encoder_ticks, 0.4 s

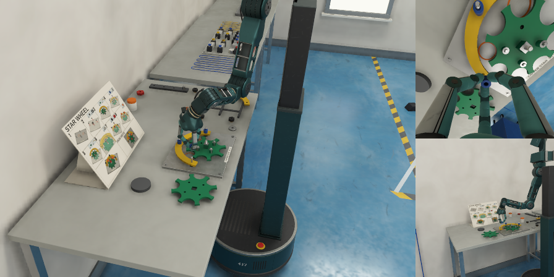R joints -72 12 97 -37 -92 -120, 262 351 102, 0 -1 -100, -100 -8 0, 12, tips 0 -11 152, 12 7 152, -16 9 152. Torso joints 820. Base. Camera -112 1664 1053, 19 -81 -56, -97 -24 2
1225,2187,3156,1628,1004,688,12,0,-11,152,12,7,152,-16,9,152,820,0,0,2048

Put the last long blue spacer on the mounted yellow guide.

1205,2207,3085,1635,1051,714,0,0,1,146,-4,0,143,1,0,143,820,0,0,2048
